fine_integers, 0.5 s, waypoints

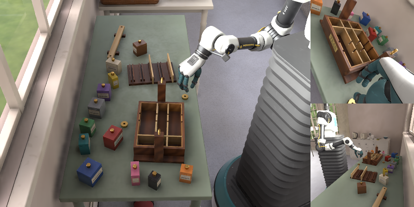R 385 -268 97, 5 1 -100, 99 16 5, 18, tips 15 30 125, 24 64 126, 6 64 125, -10 40 66, -22 40 59. Base. Camera 951 629 1030, -30 -65 -70, -91 42 0
38502,-26849,9689,20111,23730,551,1826,1505,3036,12461,2392,6361,12564,578,6363,12513,-969,4023,6573,-2157,3955,5945,0,0,0

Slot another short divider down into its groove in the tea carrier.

37555,-44042,8258,25135,18314,418,1822,1434,3005,12457,2397,6437,12563,576,6373,12514,-969,4028,6537,-2184,3967,5903,-5,9,1
